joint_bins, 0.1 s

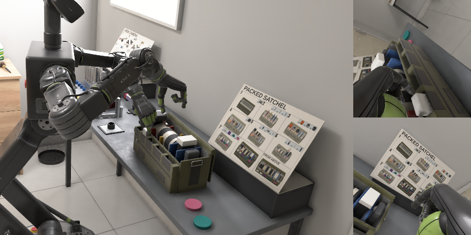R joints 112 87 -80 121 87 -74 27, 421 -350 364, 17 3 -98, 97 17 17, 41, tips 15 8 124, 15 85 126, 6 44 74, -10 41 66, -22 39 59. L joints 80 23 -89 118 52 -60 16, 406 -62 149, 33 6 -94, -19 98 -1, 28, tips 15 -17 124, 15 -76 126, 6 -44 73, -10 -41 64, -22 -40 58. Torso joints 427. Base. Camera 47 -1479 814, 30 87 -38, 95 -28 12

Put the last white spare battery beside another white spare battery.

128 128 128 128 128 128 128 111 128 128 128 128 128 128 128 128 128 128 128 128 128 128 128 132 128 131 129 134 125 128 74 128 128 128 128 128 128 128 128 128 128 128 129 128 128 128 128 128 128 128
